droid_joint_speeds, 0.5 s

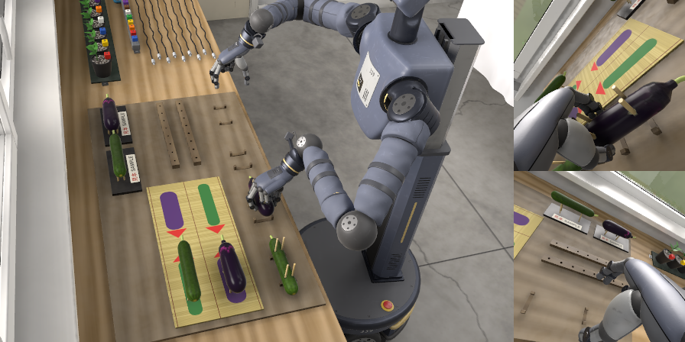R joints 57 61 -52 127 57 -85 63, 481 -221 977, -8 14 -99, 99 -6 -9, 80, tips 15 -1 124, 24 94 126, 7 94 125, -10 40 66, -21 40 59. L joints 48 48 -81 133 13 -99 85, 418 184 836, 5 15 -99, -98 -16 -7, 42, tips 15 -17 124, 23 -74 126, 6 -74 125, -9 -40 58, -21 -40 53. Torso joints 680. Base. Camera 653 1295 2042, -13 -71 -69, -99 12 6

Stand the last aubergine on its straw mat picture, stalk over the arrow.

[-0.03, -0.13, 0.15, -0.22, 0.43, 0.06, 0.28, 0.17, 0.000, 0.000, 0.000, 0.000, 0.000, 0.000, 0.000, 0.000, 0.000, 0.000, 0.000, 0.000, 0.000, 0.000, 0.000, 0.07, -0.03, 0.36, 0.06, 0.50, -0.08, 0.30, 0.72, 0.000, 0.000, 0.000, 0.000, 0.000, 0.000, 0.000, 0.000, 0.000, -0.001, -0.003, -0.004, -0.002, -0.004, -0.004, 0.000, 0.000, 0.000, 0.000]
